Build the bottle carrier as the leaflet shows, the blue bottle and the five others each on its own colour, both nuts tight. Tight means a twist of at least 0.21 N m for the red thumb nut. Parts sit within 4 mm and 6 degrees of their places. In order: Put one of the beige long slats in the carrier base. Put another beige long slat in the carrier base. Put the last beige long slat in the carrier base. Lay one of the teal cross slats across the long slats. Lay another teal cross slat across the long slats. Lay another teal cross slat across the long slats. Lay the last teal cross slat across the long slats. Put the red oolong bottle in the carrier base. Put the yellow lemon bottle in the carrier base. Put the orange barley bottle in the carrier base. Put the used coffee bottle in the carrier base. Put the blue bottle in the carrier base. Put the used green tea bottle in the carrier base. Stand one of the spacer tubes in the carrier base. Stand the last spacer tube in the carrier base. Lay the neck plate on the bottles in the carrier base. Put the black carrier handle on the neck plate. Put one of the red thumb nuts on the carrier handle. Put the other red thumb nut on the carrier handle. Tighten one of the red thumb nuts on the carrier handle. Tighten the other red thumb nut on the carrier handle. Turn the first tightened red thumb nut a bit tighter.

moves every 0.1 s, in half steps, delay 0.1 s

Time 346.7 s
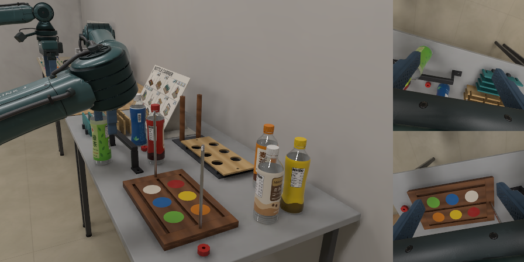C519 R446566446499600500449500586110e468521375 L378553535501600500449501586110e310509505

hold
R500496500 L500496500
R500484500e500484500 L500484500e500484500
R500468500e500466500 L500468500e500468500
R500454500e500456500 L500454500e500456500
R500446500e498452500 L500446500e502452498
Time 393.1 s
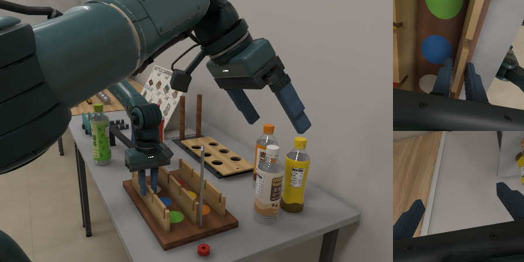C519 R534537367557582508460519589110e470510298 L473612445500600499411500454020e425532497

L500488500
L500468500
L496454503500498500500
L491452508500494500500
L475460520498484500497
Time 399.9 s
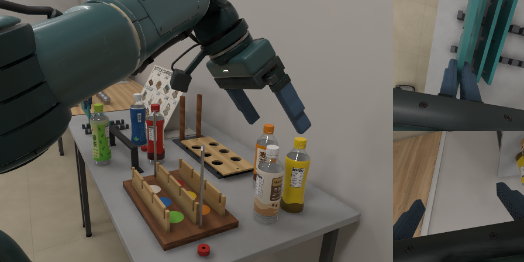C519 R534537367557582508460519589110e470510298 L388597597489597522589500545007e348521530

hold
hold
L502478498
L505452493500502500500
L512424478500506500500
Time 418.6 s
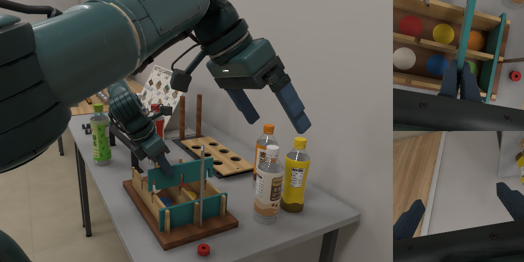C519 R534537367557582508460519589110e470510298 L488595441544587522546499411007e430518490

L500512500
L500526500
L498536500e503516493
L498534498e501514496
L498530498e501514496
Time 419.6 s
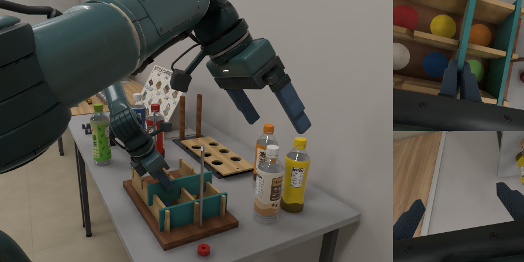C519 R534537367557582508460519590110e470510298 L487606441544587522546499411007e431525488

hold
hold
L500514500
L500526500
L500532500
L500526500
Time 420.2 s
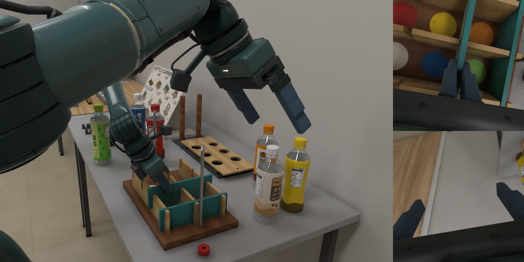C519 R534537367557582508460519590110e470510298 L487609441544587522546499411007e431528487

L500516500
hold
hold
L500500500500500500510
L500500500500500500509
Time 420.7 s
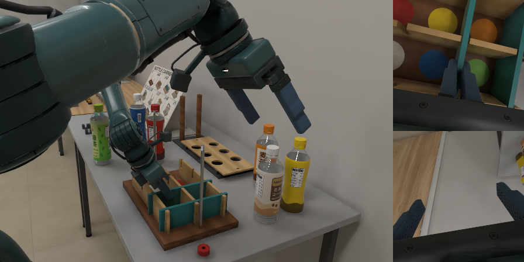C519 R534537367557582508460519589110e470510298 L488612441544587522546499411007e431529487

hold
hold
L500498500
L500480500
L500456500
L500426500e497448517
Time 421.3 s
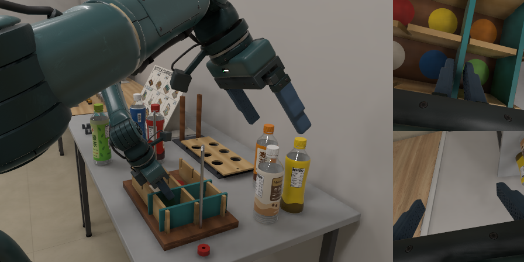C519 R534537367557582508460519589110e470510298 L488609441545587522546499411016e431526488

L500402500e497434517
L500384500e492426515
L500376500e489428516
L500372500e486426513
L500372500
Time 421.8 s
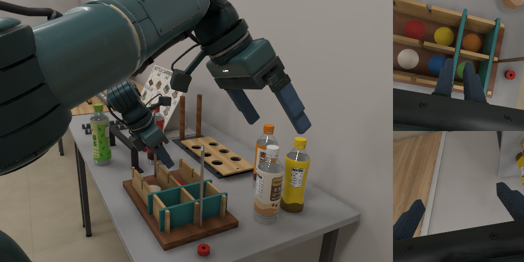C519 R534537367557582508460519589110e470510298 L487582441545587522546499411016e428508492

L500384500
L500398500
L500424500
L500448500
L502474502
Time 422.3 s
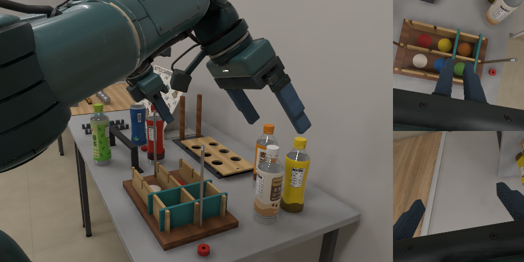C519 R534537367557582508460519590110e470510298 L487556441545587522546499411016e425496493

hold
hold
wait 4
L500500498
hold
hold
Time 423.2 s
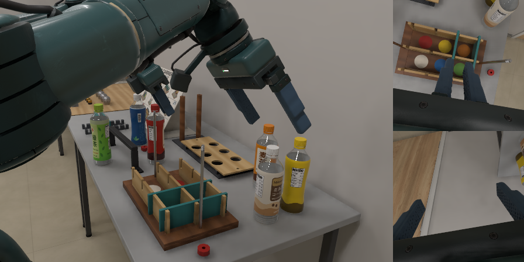C519 R534537367557582508460519590110e470510298 L487554441545587523546500411016e425496493

hold
B502501504
B508503516
L500502502 B515506534
B522510550
B527512562
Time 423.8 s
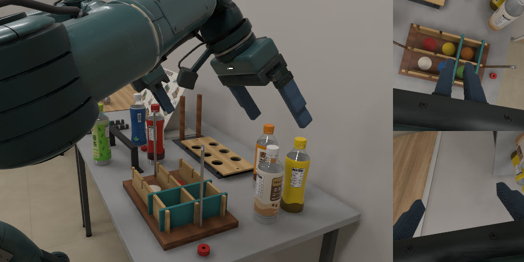C519 R539537380556582511454519587110e481510311 L487554451543587526552500414016e420496501

B530514568
B530514569
B528512563
B523510553
B517507538
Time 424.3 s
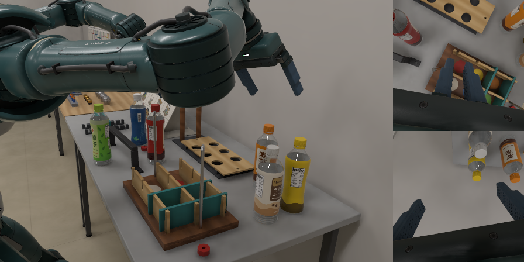C519 R548537433552582524435520574110e508510351 L481554489536587535570499429016e404496522

B509504520
hold
hold
hold
hold
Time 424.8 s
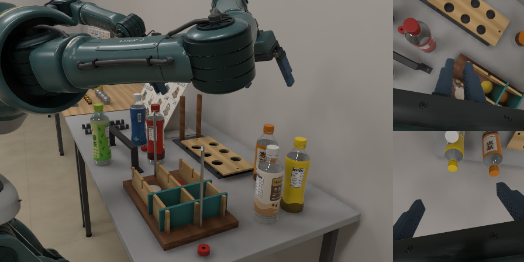C519 R548537444551582527432519570110e511510357 L478554497534587537574500432016e401496524

hold
hold
L498500502
L487498518498494500500
L472500537498488502503
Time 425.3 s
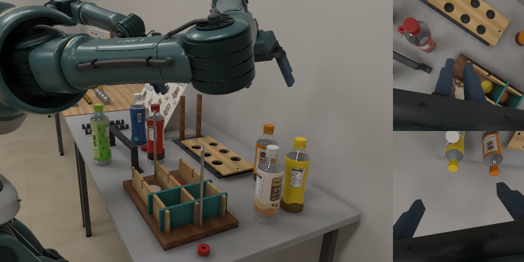C519 R548537444551582527431519570110e511510357 L477554498533587537575499434016e400496525

L452512563496480503500
L437528586495474505500
L427538599495468505500
L422544604494466503500
L420548605494466503500e421522538
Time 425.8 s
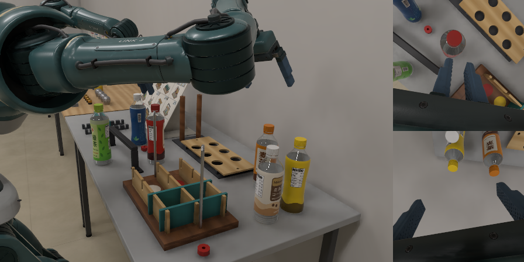C519 R548537444551582527431519570110e511510357 L461561520522589540588499453019e384500536

L420550605492466503500e422522531
L422548604492466503500
L422548604492466503500
L422550604494466503500
L422548604494464501500
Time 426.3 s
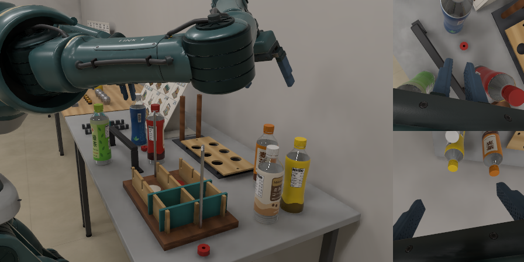C519 R548537444551582527431519570110e511510357 L441574547508592538598499482019e365508542

L422548604494466501500e440520506
L422548604492466501500
L424546602494466499500
L424548602494466499500
L424550602494466499500
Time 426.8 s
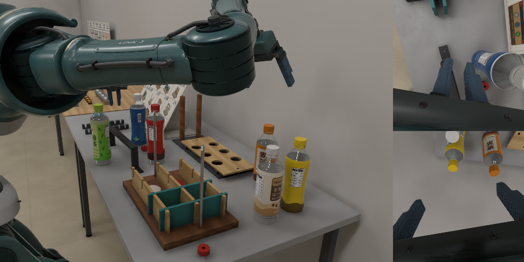C519 R548537444551582527431519570110e511510357 L421586575497595532599499514019e352514543

L426550602494466499500
L425550600494468499500
L431550595493470497500e510526500
L442550579495474497500
L459546558498480498500
